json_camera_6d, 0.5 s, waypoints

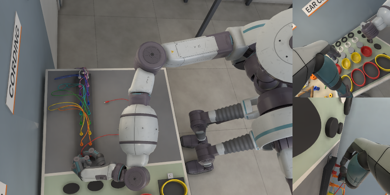R -251 216 1005, -57 -57 60, -82 38 -42, 0, tips 22 47 133, 27 70 137, 9 56 79. L 217 433 757, -19 45 87, 98 -2 22, 119, tips 21 14 152, 30 -130 154, 6 -130 154. Base. Camera 1068, 19 -45 -87
{"right": {"position": [-0.251, 0.216, 1.005], "rotation": [-0.007, 0.728, 0.686, -0.824, 0.384, -0.416], "gripper": 0.000, "thumb": [0.022, 0.047, 0.133], "index": [0.027, 0.070, 0.137], "middle": [0.009, 0.056, 0.079]}, "left": {"position": [0.217, 0.433, 0.757], "rotation": [-0.111, -0.893, 0.435, 0.976, -0.015, 0.218], "gripper": 0.119, "thumb": [0.021, 0.014, 0.152], "index": [0.030, -0.130, 0.154], "middle": [0.006, -0.130, 0.154]}, "base": [0.000, 0.000, 0.000]}

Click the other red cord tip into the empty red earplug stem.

{"right": {"position": [-0.231, 0.192, 0.982], "rotation": [0.009, 0.814, 0.581, -0.885, 0.277, -0.374], "gripper": 0.002, "thumb": [0.024, 0.043, 0.133], "index": [0.027, 0.075, 0.135], "middle": [0.009, 0.055, 0.091]}, "left": {"position": [0.217, 0.433, 0.757], "rotation": [-0.111, -0.893, 0.436, 0.976, -0.015, 0.218], "gripper": 0.119, "thumb": [0.021, 0.014, 0.152], "index": [0.030, -0.130, 0.154], "middle": [0.006, -0.130, 0.154]}, "base": [0.000, 0.000, 0.000]}
